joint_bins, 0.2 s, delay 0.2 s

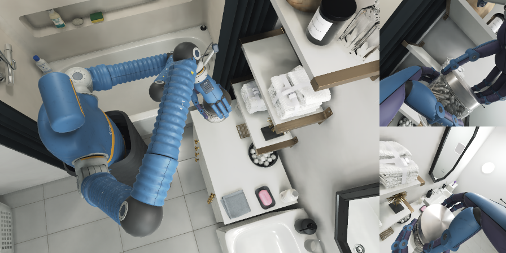R joints 151 29 -113 102 106 -110 135, 592 -137 1515, 24 6 -97, 26 -96 1, 96, tips 13 -11 142, 24 99 143, 6 102 142, -10 99 138. L joints 72 12 -47 130 9 -93 139, 586 -137 1464, 52 -86 0, -86 -52 0, 103, tips 12 15 142, 23 -102 142, 5 -103 142, -11 -104 138. Torso joints 429. Camera 396 -534 2419, 7 34 -94, 96 -27 -2

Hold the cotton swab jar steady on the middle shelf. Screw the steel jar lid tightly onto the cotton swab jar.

128 128 128 128 128 128 128 216 128 127 129 127 129 128 127 129 128 128 128 128 128 128 128 128 128 128 128 193 128 128 128 128 128 128 128 128 128 128 128 128 128
